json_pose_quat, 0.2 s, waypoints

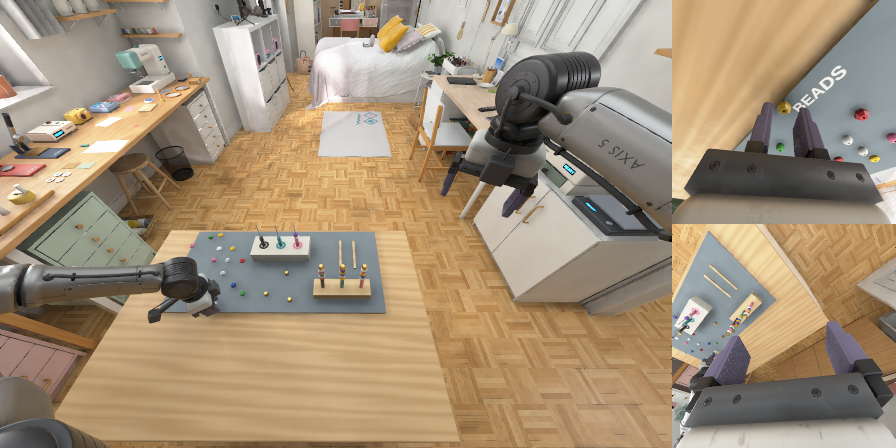R 624 -13 431, 0 0 -100, 0 -100 0, 94. L 251 493 45, 0 0 -100, 49 87 0, 28. Base. Camera 226 41 701, 56 35 -75, 53 -85 0
{"right": {"position": [0.624, -0.013, 0.431], "rotation": [0.000, -1.000, 0.000, 0.000], "gripper": 0.094}, "left": {"position": [0.251, 0.493, 0.045], "rotation": [0.003, 0.255, 0.967, -0.001], "gripper": 0.028}, "base": [0.000, 0.000, 0.000]}

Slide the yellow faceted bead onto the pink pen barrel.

{"left": {"position": [0.249, 0.493, 0.031], "rotation": [0.002, 0.250, 0.968, -0.001]}}
